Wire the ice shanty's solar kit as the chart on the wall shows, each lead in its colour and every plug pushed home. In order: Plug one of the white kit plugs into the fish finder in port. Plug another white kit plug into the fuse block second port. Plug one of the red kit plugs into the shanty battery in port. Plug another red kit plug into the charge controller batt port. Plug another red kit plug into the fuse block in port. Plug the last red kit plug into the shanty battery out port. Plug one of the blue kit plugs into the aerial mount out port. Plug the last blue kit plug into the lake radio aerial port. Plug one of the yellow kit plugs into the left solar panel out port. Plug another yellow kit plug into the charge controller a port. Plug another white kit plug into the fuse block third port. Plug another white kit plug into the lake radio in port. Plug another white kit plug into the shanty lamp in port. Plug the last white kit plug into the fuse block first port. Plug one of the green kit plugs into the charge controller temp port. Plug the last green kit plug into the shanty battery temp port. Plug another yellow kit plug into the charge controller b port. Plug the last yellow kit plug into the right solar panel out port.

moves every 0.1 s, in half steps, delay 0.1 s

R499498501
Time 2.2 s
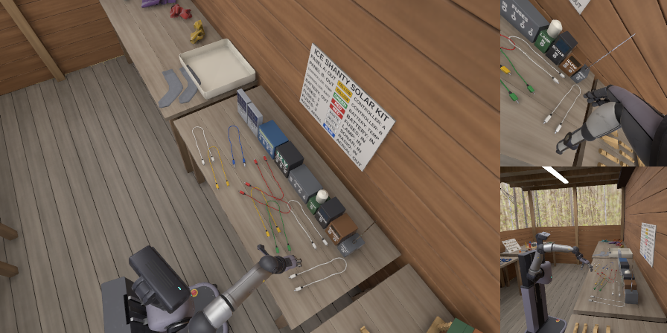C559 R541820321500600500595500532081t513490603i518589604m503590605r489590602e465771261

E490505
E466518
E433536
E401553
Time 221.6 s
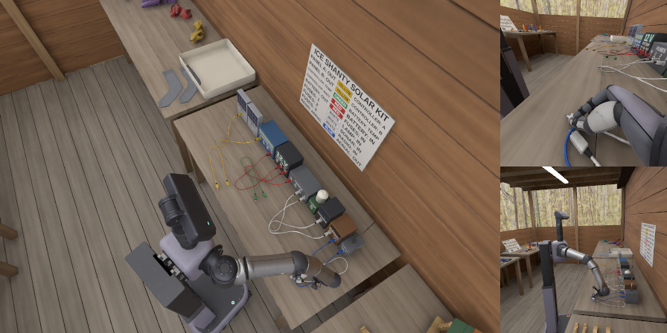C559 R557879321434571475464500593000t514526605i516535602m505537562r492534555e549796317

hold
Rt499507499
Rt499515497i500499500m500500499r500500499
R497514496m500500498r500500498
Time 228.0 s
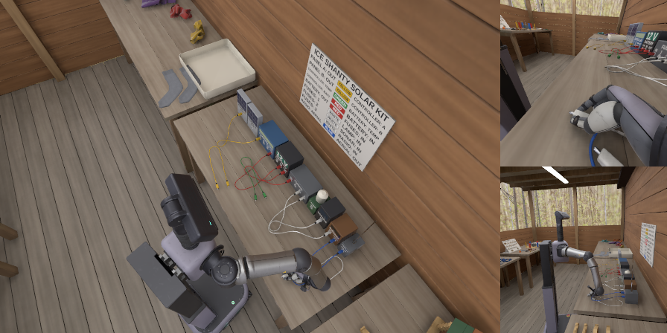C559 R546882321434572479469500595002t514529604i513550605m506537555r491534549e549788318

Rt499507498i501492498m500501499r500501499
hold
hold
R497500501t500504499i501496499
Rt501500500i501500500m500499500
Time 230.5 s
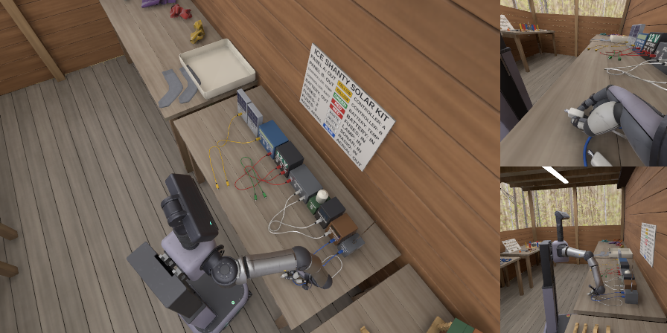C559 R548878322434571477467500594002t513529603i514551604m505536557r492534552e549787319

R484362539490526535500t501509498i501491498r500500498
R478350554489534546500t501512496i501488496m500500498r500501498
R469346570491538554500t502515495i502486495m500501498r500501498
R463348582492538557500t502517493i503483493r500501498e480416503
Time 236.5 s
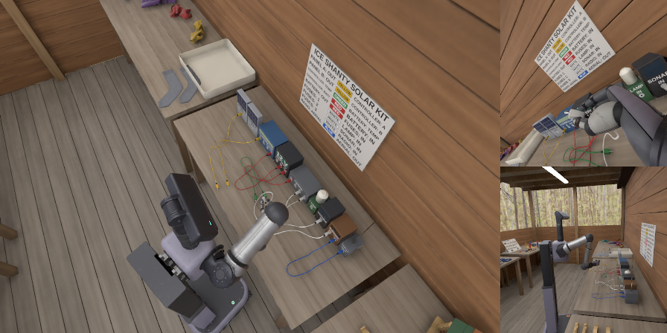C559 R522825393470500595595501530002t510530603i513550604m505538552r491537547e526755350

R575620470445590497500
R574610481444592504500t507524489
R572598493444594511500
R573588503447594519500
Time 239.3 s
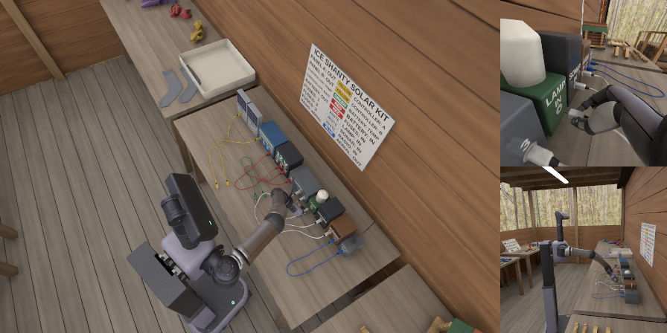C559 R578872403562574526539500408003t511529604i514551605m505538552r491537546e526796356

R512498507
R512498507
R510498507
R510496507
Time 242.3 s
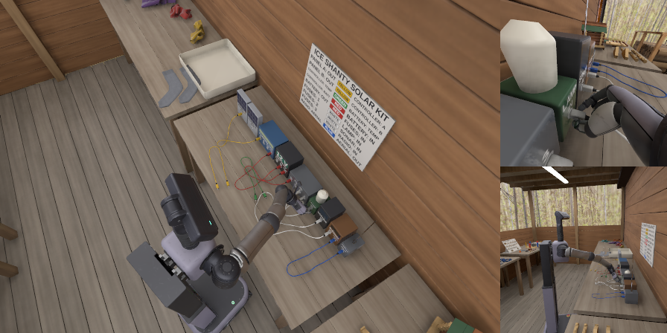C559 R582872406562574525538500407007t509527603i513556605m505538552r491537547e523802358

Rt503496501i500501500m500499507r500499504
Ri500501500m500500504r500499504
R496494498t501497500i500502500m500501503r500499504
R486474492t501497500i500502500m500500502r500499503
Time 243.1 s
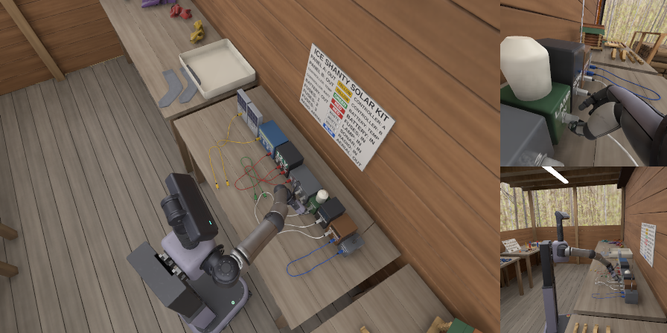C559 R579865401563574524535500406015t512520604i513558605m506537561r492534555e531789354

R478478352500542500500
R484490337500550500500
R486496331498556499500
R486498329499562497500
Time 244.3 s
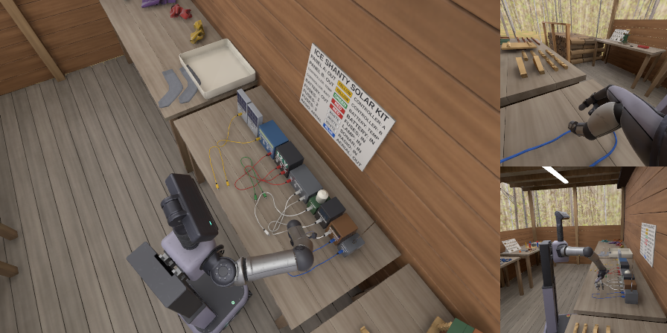C559 R572862322559573464448500415015t512520604i513558605m506537562r492534555e550777309

R489500356498542499500
R490504376498532499500
R492506400498524499500
R494506435498516499500
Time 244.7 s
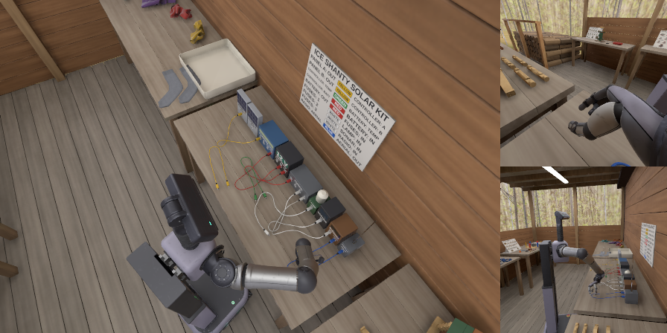C559 R571862301550572453431500427015t512520604i513558605m506537562r492534555e550777296

hold
R497500489
hold
hold
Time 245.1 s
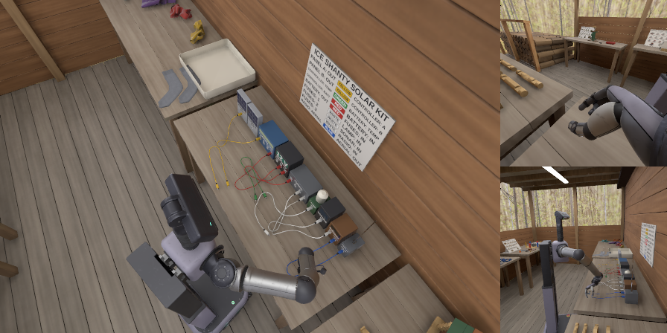C559 R570863293547572449426500432015t512520604i513558605m506537562r492534555e549777290

hold
B501504500
B503510500
B505517500
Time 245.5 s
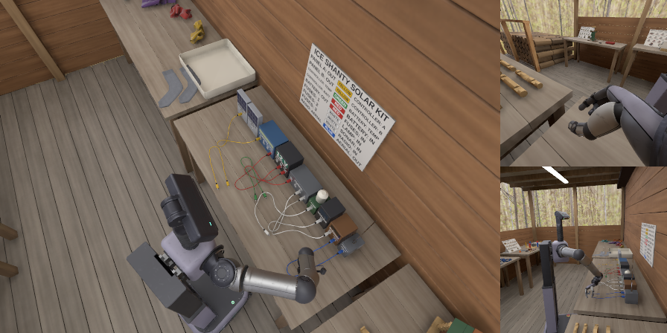C559 R569864294547572449426500432015t512520604i513558605m506537562r492534555e548777291

B507524500
B509531500
B511537500
B512543501
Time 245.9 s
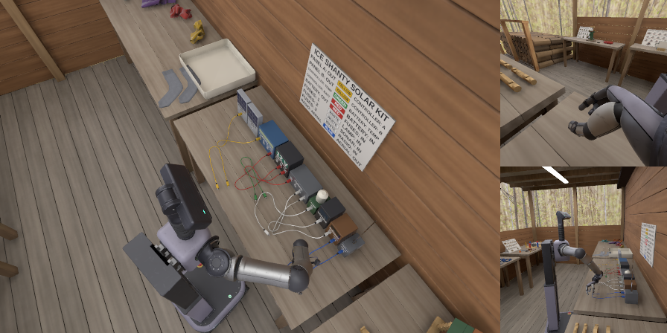C559 R562863306547572449426500432015t512520604i513558605m506537562r492534555e541777303

B514548501
B516553500
B517558500
B517562500
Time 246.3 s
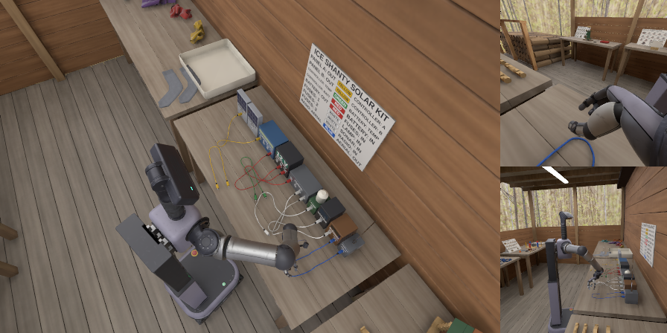C559 R551863327547572449426500432015t512520604i513558605m506537562r492534555e529777324

B518564500
B519566500
B520568501
B520569501
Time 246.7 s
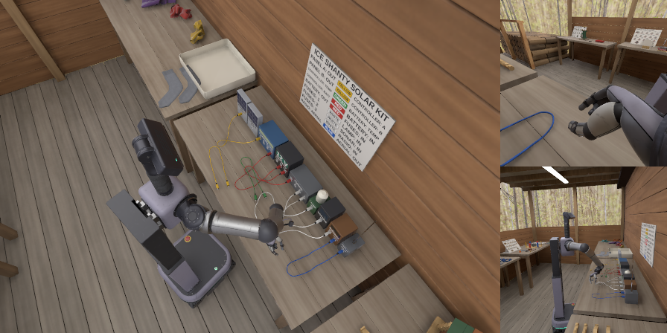C559 R537863350547572449426500432015t512520604i513558605m506537562r492534555e518777343

B520569500
B520568500
B520567501
B519565501
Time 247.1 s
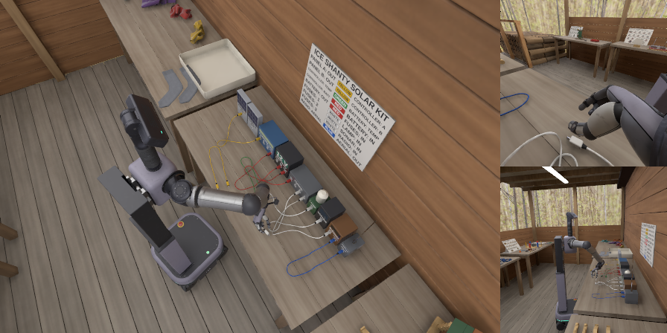C559 R520863380547572449427500432015t512520604i513558605m506537562r492534555e499777377

B518562500
B517558500
B515554500
B514549500
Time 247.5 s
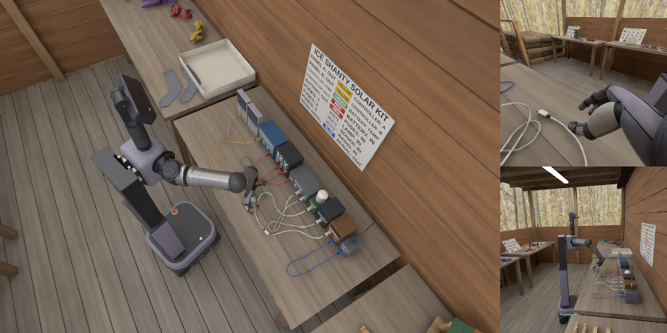C559 R506863404547572449427500432015t512520604i513558605m506537562r492534555e485778400

B513544500
B511538500
B509532500
B507525500
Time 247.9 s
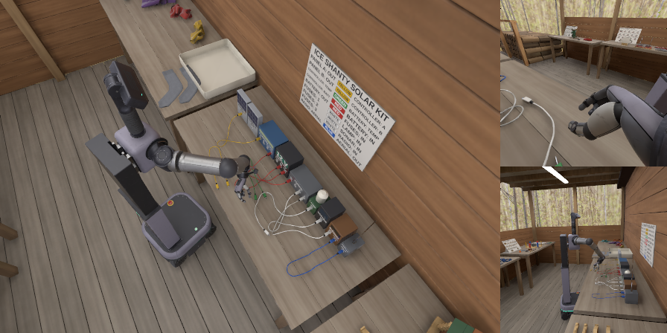C559 R498863418547572449427500432015t512520604i513558605m506537562r492534555e478778412

B505518500
B504511501
hold
hold
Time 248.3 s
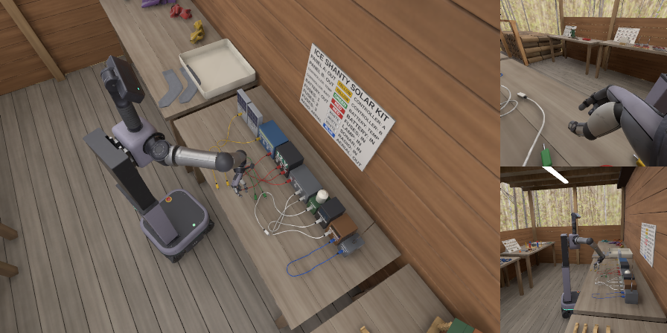C559 R495863424547572449427500432015t512520604i513558605m506537562r492534555e474778421

hold
hold
hold
hold
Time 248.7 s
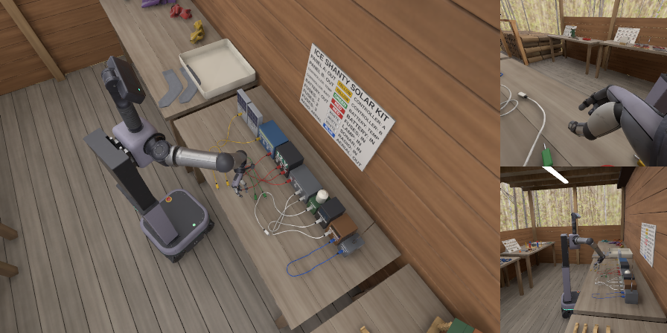C559 R495863424547572449427500432015t512520604i513558605m506537562r492534555e474777420

hold
hold
R522508460
R544516419500502500500
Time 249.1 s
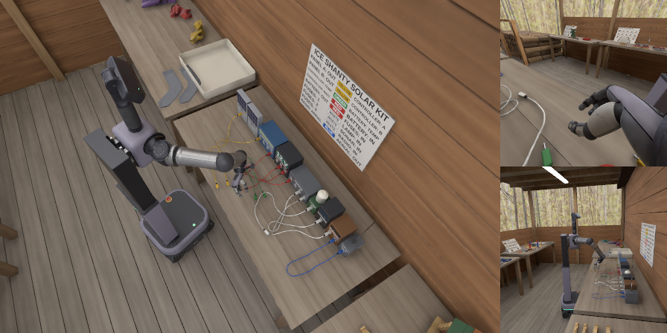C559 R496864423547572449427500432015t512520604i513558605m506537562r492534555e474778420

R567524382
R577528364500502500500
R578528362500502500500
R572526368498502499500
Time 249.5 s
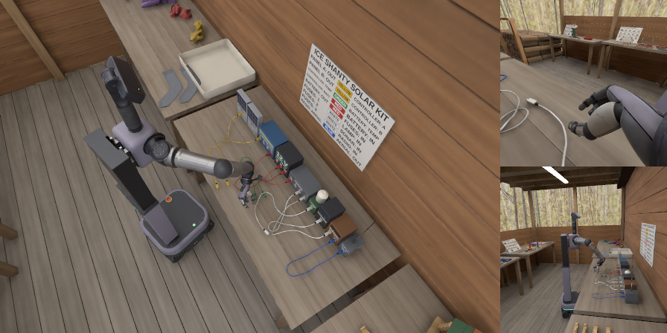C559 R506868406546572449426500433015t512520604i513558605m506537562r492534555e472780413

R562520386
R552516405
R534510439
R517504468
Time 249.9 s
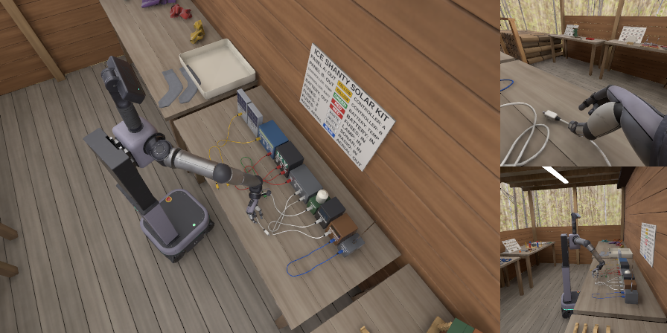C559 R516872387546572448425500434015t512520604i513558605m506537562r492534555e471784410

hold
hold
hold
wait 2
R510508490
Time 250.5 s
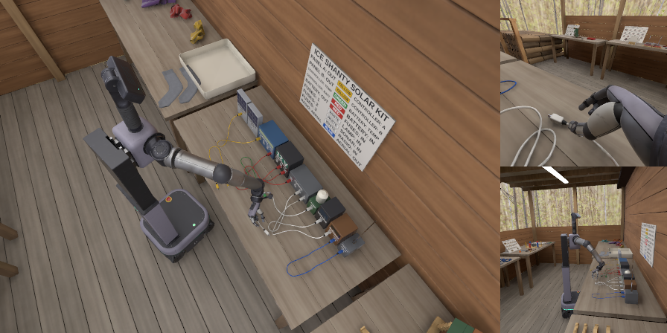C559 R517872385546572448425500434015t512520604i513558605m506537562r492534555e471784410

R523520478500502500500
R533530468
R534538466
R526540473
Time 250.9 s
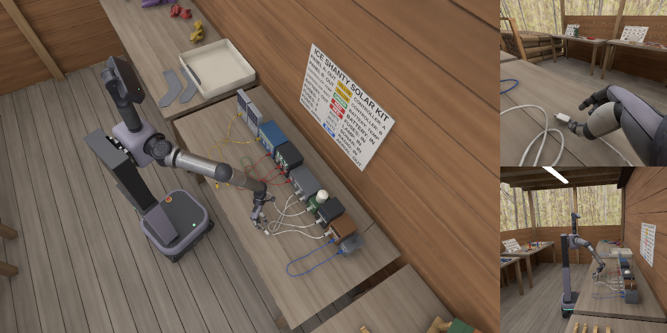C559 R522876381545572447424499434015t512520604i513558605m506537562r492534555e472790415

R518538480503500499500t500503500i500497500
Rt500504500i500496500
R503512495i500496500
Rt500503500i500496500
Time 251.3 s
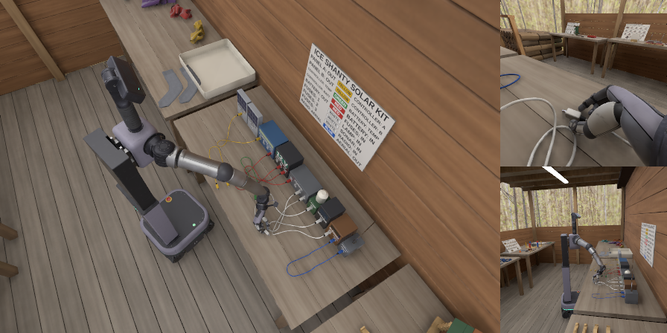C559 R524881378545572448424500435011t512523604i513556605m506537562r492534555e472795418

Rt500503500i500496500
Ri500495500
Rt500503500i500495500
Rt500503500i501495500
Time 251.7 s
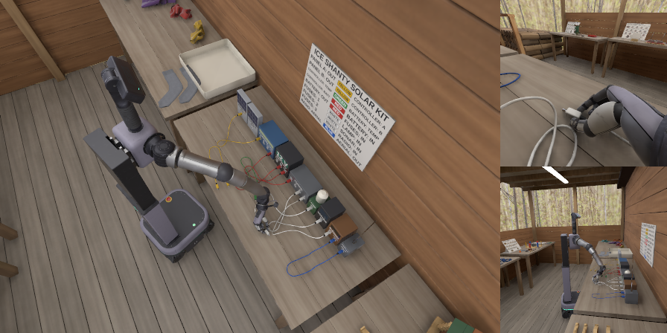C559 R524881378546572448424500434005t513526604i513551606m506537562r492534555e472796418

Ri501495498
Rt502514495i503485494m500500498r500500498
Rt503524490i504477488m500500497
Rt503527488i504476487r500500497
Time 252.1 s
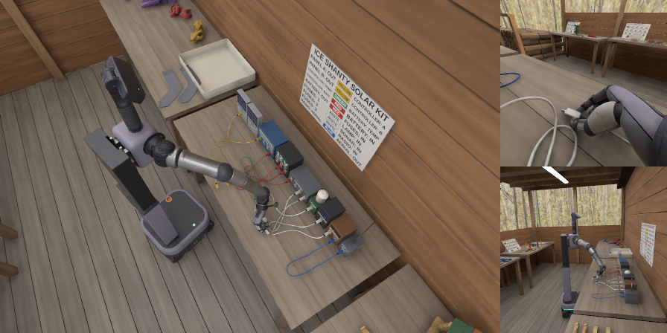C559 R524881378546572448424500434003t513527604i514548605m506537561r492534554e472796418

R499492502498500499500i504475487m500500497
R499466502496500498500m500500497r500500498
R498434499492496493500t505525489r500500498
R496404495478484479500m500500497r500500498
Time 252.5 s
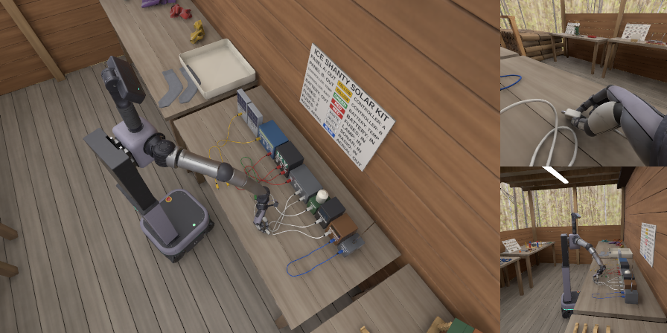C559 R524877378546571447425500434002t511528604i514548605m506537557r492534551e472792416

R492384489460468460500
R492376486449456443500m500500498r500501498
R492374489448448433500t505526488m500500498r500501498
R494378490456444430500e477438462
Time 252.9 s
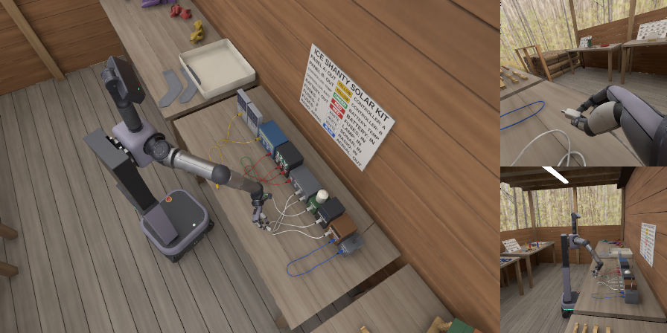C559 R524860376567548444436499423002t512528604i514548605m506537555r492535549e470782408

R495378488464442432500e489426496
R497366485474438443500m500501498r500501499
R496346482482432454500
R486352497491430475500
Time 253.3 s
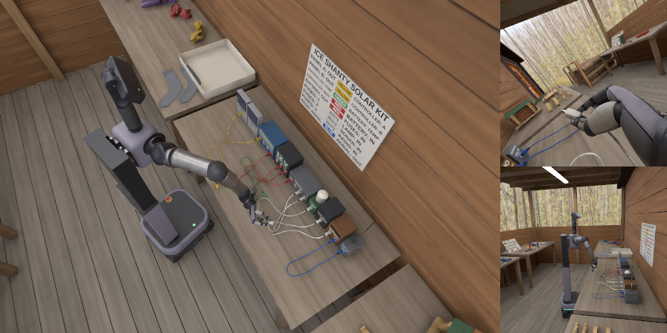C559 R525836375595507471470501404002t512528604i514548605m506538553r492536548e467766407

R471382528498432499500
R465448556499438522500
R474530572498442540500
R493596576494446552500
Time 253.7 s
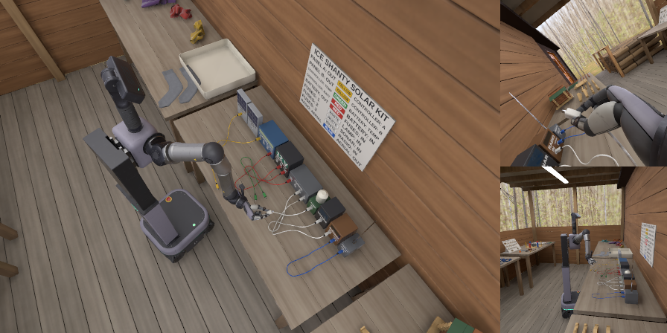C559 R522824382599513507507500400002t512528604i514548605m506538552r492536547e464750417

R510634574491452559500
R524646577485456560500
R534642587483462557500
R550626600481466551500
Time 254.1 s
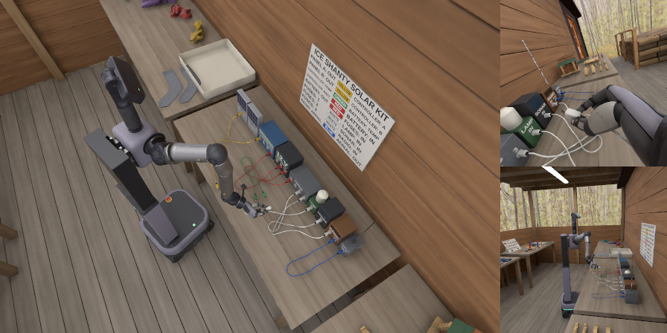C559 R524845393588540527529500404002t512528604i514548605m506538552r492536547e468756417

R568608613482472545500
R585586624483476539500
R596568632485480531500
R601552633488484526500e521554598
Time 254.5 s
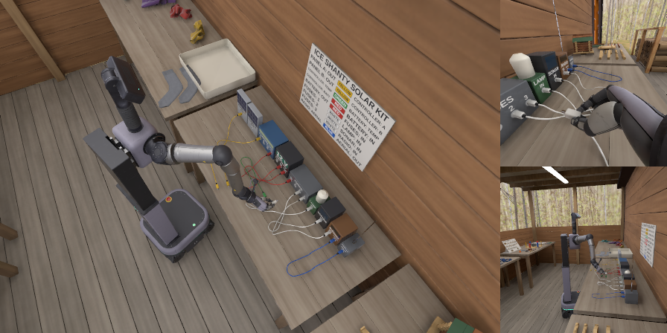C559 R537864414569564534545499411002t512528604i514548605m506538552r492536547e473768425

R598542624492490519500
R594534608495492513500t503526488i505473486
R584528587498496508500
R564520562
